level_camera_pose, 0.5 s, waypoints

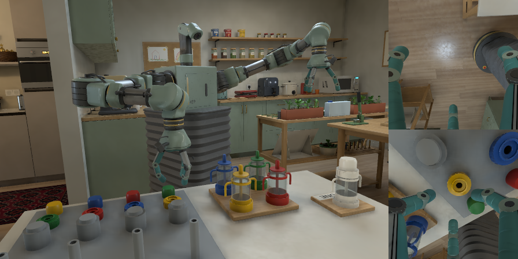R -64 273 749, 0 100 1, -60 0 80, 64, tips 0 -40 147, 35 20 146, -34 20 147. L 555 36 1176, 0 100 0, -73 0 -68, 142, tips 0 82 147, 71 -41 147, -71 -41 147. Base. Camera 373, -1 17 99, 100 4 0
R484568437500600501440500580064t500500500i500500500m500500500 L639509544500600500427500432142t500500500i500500500m500500500 B500500500

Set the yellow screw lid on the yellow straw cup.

R479575436500600500428500570064
